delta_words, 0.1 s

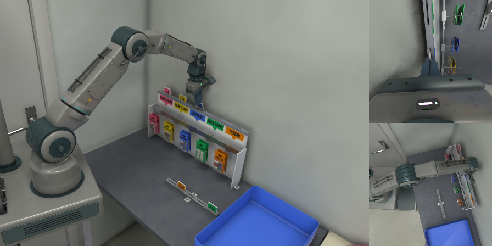R 113 602 1253, 15 98 14, -65 21 -73, 3. Base. Camera 906, 4 50 87, 100 -8 0

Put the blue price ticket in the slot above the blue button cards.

R up 1 tipaway 0 close 2 B500500500
